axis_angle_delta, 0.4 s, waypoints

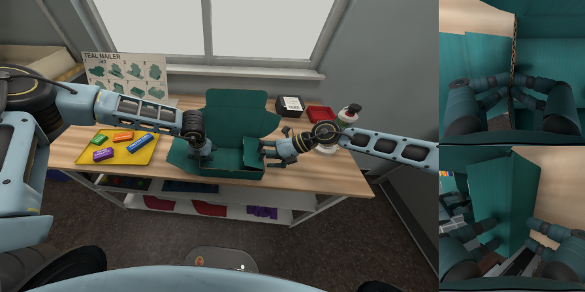R 454 -120 63, 5 66 -75, 7 -75 -66, 39, tips 19 -28 112, 19 27 112, -19 28 112, -19 -26 111. L 468 109 31, 23 0 -97, 0 -100 0, 0, tips 19 6 108, 19 -7 108, -19 -11 126, -19 4 124. Base. Head 6 50. Camera 128 6 520, 63 6 -77, 10 -100 0

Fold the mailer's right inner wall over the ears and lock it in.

right position: 1.1 0.3 -1.1; rotation: -0.79 -0.60 -0.15 18.7; gripper: 3.8; thumb: 0.0 0.1 0.0; index: 0.0 0.0 0.1; middle: 0.0 0.0 0.0; ring: 0.0 -0.2 0.2
left position: -0.1 0.0 -0.4; rotation: -0.05 1.00 -0.07 0.4; thumb: 0.0 -0.7 -0.5; index: 0.0 1.3 -1.2; middle: 0.0 0.8 -0.3; ring: 0.0 -0.7 -0.3
base: 0.0 0.0 0.0
